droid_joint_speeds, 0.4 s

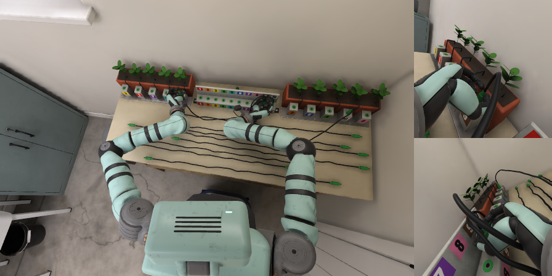R joints 91 25 -98 81 141 148 -35, 635 -131 80, 96 -15 -22, -14 -99 3, 0, tips 15 30 90, 17 45 92, 6 37 54. L joints 59 59 -61 110 148 100 -40, 631 260 94, 89 -25 -37, -27 -96 1, 6, tips 15 -26 90, 15 -53 91, 5 -36 62. Torso joints 215. Base. Camera 195 -36 940, 25 15 -96, 18 -98 -10

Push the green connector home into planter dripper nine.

[-0.08, -0.03, 0.04, -0.08, -0.02, -0.08, 0.03, 1.00, 0.000, 0.006, -0.003, 0.001, -0.006, -0.005, 0.000, 0.003, -0.004, 0.00, -0.01, 0.00, -0.03, 0.01, -0.02, 0.00, 0.92, 0.000, 0.000, 0.000, 0.000, 0.000, 0.000, 0.000, 0.000, 0.000, 0.000, 0.000, 0.000, 0.000]
